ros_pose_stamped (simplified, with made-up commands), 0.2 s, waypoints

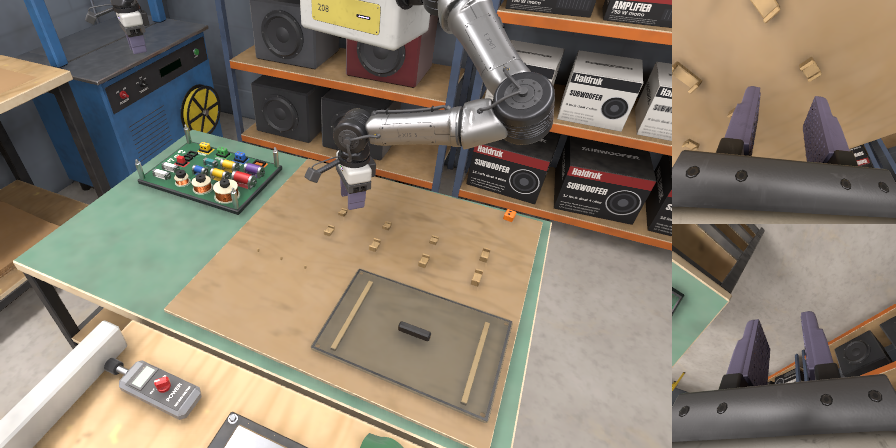R 310 -601 229, 0 1 -100, -38 -93 -1, 32. L 364 226 77, 0 0 -100, -59 -80 0, 42. Base. Camera 1074 714 744, -60 -45 -66, -60 80 0
right_pose: {position: {x: 0.3101, y: -0.6008, z: 0.2288}, orientation: {x: -0.981, y: 0.193, z: -0.001, w: 0.004}}
right_gripper: {position: 0.0318}
left_pose: {position: {x: 0.3642, y: 0.2263, z: 0.0774}, orientation: {x: 0.950, y: -0.313, z: 0.001, w: 0.002}}
left_gripper: {position: 0.0418}
base: {forward: 0.0000, left: 0.0000, turn_left: 0.000}

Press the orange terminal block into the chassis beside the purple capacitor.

right_pose: {position: {x: 0.3101, y: -0.6006, z: 0.2285}, orientation: {x: -0.981, y: 0.193, z: 0.000, w: 0.003}}
left_pose: {position: {x: 0.3373, y: 0.2857, z: 0.0774}, orientation: {x: 0.924, y: -0.383, z: 0.000, w: 0.000}}
